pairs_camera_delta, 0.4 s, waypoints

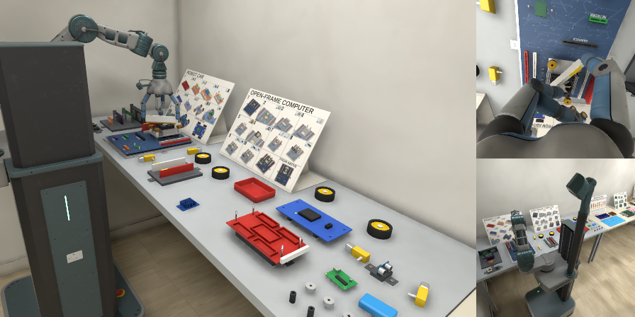R -337 -191 1537, -5 92 38, 0 -38 92, 0, tips 0 8 146, 74 0 161, 0 -22 99, -73 0 161. Base. Camera 558, 5 -92 -39

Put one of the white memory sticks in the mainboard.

position x=-29 y=-16 z=+73 rotation rx=+1.7 ry=-26.2 rz=-11.0 thumb thumb_x=+0 thumb_y=+2 thumb_z=-2 index index_x=-19 index_y=+0 index_z=+2 middle middle_x=+0 middle_y=-2 middle_z=+0 ring ring_x=+19 ring_y=+0 ring_z=+1 | base forward=+0 left=+0 turn_left=+0.0
